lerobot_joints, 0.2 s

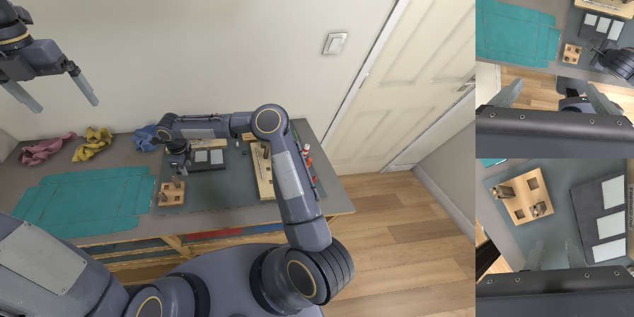R joints -13 68 43 69 -57 78 -7, 504 96 141, 0 0 -100, 94 -33 0, 36. L joints -10 24 -4 42 -20 115 -2, 482 294 497, 0 0 -100, 0 -100 0, 110. Torso joints 559. Base. Head -13 52. Camera 47 -16 746, 60 -14 -79, -22 -97 0
{"right_j1.pos": -13.1, "right_j2.pos": 68.3, "right_j3.pos": 42.6, "right_j4.pos": 68.5, "right_j5.pos": -57.0, "right_j6.pos": 77.8, "right_j7.pos": -7.1, "right_grip.pos": 33, "left_j1.pos": -10.2, "left_j2.pos": 24.1, "left_j3.pos": -3.7, "left_j4.pos": 41.7, "left_j5.pos": -20.4, "left_j6.pos": 115.1, "left_j7.pos": -1.8, "left_grip.pos": 100, "t1.pos": 559.5, "forward.pos": 0.0, "left.pos": 0.0, "turn_left.pos": 0.0, "pan.pos": -12.9, "tilt.pos": 52.0}

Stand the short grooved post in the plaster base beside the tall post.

{"right_j1.pos": -18.3, "right_j2.pos": 73.1, "right_j3.pos": 43.5, "right_j4.pos": 62.1, "right_j5.pos": -57.9, "right_j6.pos": 79.2, "right_j7.pos": -14.9, "right_grip.pos": 33, "left_j1.pos": -10.3, "left_j2.pos": 24.3, "left_j3.pos": -3.7, "left_j4.pos": 41.3, "left_j5.pos": -20.4, "left_j6.pos": 115.4, "left_j7.pos": -1.8, "left_grip.pos": 100, "t1.pos": 558.4, "forward.pos": 0.0, "left.pos": 0.0, "turn_left.pos": 0.0, "pan.pos": -12.9, "tilt.pos": 52.0}
